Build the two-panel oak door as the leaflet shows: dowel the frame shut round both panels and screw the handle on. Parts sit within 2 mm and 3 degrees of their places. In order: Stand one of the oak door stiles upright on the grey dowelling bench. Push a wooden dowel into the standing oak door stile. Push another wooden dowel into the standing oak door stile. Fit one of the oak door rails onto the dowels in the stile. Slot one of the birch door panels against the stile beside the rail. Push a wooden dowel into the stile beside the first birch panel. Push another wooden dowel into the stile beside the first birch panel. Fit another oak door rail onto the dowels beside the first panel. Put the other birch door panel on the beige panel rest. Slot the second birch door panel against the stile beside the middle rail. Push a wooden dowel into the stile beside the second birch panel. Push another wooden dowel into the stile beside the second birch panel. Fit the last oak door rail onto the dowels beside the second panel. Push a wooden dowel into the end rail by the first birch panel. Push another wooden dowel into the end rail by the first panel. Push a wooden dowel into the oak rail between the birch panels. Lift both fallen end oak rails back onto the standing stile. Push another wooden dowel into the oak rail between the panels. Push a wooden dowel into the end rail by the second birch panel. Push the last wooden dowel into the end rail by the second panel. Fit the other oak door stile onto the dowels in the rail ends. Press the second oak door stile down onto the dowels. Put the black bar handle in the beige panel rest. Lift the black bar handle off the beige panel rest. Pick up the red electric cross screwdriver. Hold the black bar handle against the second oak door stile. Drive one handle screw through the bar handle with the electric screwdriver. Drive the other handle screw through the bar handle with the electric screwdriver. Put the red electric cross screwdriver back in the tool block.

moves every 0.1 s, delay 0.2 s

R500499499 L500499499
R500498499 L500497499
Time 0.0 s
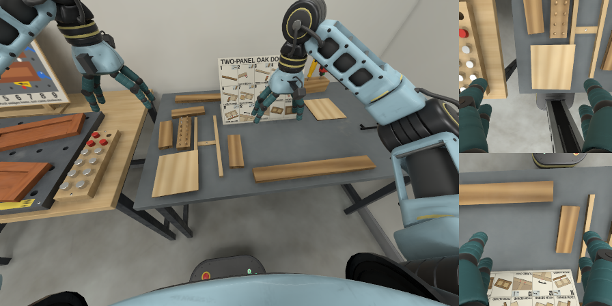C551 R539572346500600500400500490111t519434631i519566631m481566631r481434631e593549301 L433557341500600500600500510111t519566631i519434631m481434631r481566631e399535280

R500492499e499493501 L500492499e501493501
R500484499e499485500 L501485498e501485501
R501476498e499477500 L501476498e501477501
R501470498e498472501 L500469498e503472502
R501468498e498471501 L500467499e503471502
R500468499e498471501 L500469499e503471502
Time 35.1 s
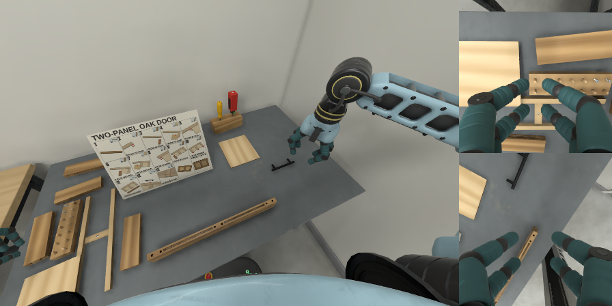C551 R560590324500600500578500437038t519472631i519527631m481527631r481472631e619545276 L343629265499600501462499592014t519515631i519485631m481485631r481515631e379545204

hold
hold
hold
hold
hold
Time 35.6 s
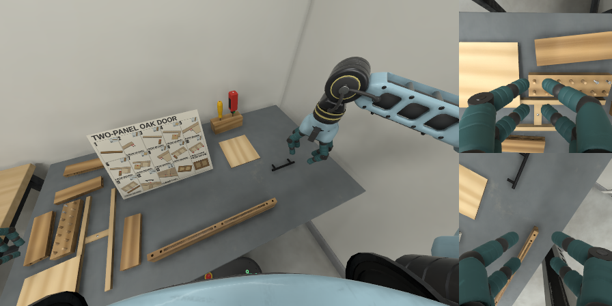C551 R560590324500600500578500437038t519472631i519527631m481527631r481472631e620545276 L343629265500600500462499592014t519515631i519485631m481485631r481515631e380545204

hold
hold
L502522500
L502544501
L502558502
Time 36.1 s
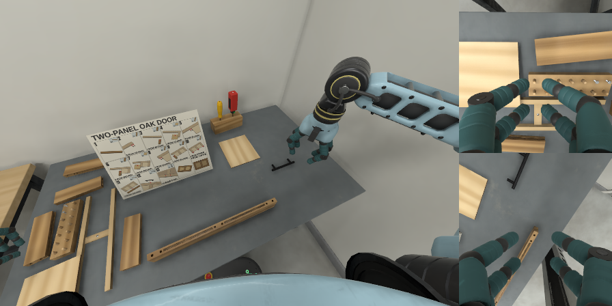C551 R560590324500600500578500437038t519472631i519527631m481527631r481472631e620545276 L343631265500600500462500592014t519515631i519485631m481485631r481515631e380545204

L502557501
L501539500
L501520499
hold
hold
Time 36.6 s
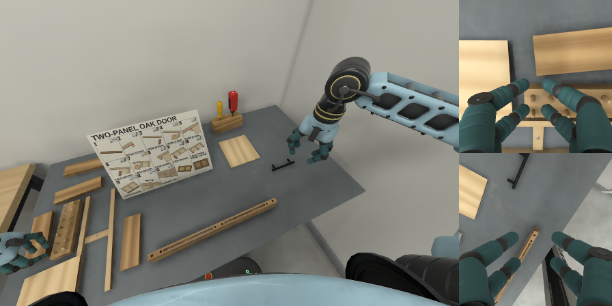C551 R560590324500600500578500437038t519472631i519527631m481527631r481472631e620545276 L344650265500600500462500592014t519515631i519485631m481485631r481515631e377549213

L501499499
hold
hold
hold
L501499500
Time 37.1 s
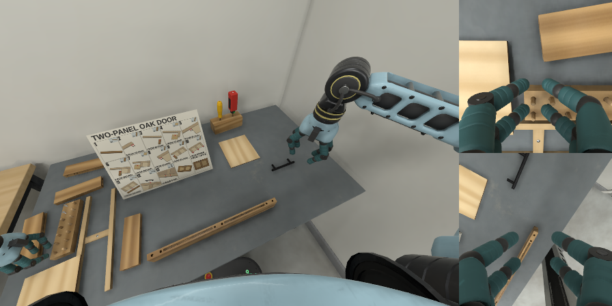C551 R560590324500600500578500437038t519472631i519527631m481527631r481472631e620545276 L344651265500600500462500592014t519515631i519485631m481485631r481515631e376549214

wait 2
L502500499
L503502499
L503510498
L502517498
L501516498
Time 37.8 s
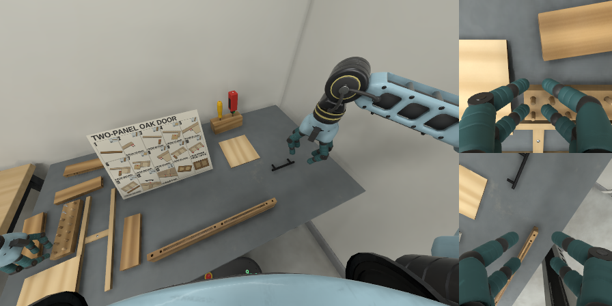C551 R560590324500600500578500437038t519472631i519527631m481527631r481472631e620545276 L344652266500600501462499592014t519515631i519485631m481485631r481515631e376549214

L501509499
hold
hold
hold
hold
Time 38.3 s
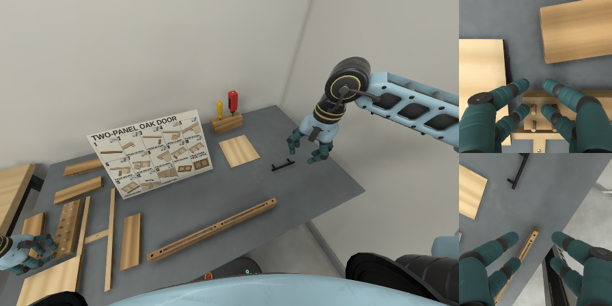C551 R560590324500600500578500437038t519472631i519527631m481527631r481472631e620545276 L344656265500600500462500592014t519515631i519485631m481485631r481515631e376551217

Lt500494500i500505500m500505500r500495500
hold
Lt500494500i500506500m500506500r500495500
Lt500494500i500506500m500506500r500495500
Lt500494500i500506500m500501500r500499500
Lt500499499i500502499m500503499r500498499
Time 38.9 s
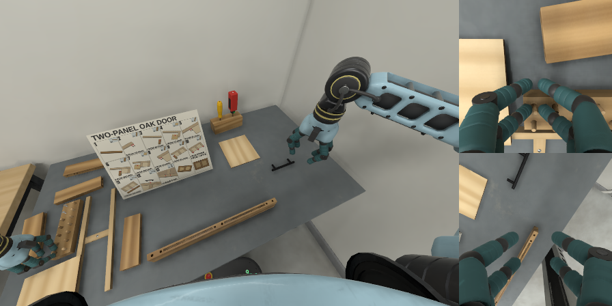C551 R560590324500600500578500437038t519472631i519527631m481527631r481472631e620545276 L344656265500600500462500592004t519510631i519489631m481489631r481511631e376551217

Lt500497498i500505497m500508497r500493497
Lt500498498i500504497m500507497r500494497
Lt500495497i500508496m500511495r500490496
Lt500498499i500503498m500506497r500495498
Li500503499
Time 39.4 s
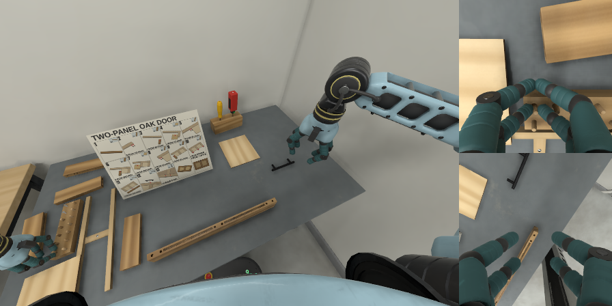C551 R560590324500600500578500437038t519472631i519527631m481527631r481472631e620545276 L344656265500600500462500592000t519506631i519493631m481490632r481510631e376551217

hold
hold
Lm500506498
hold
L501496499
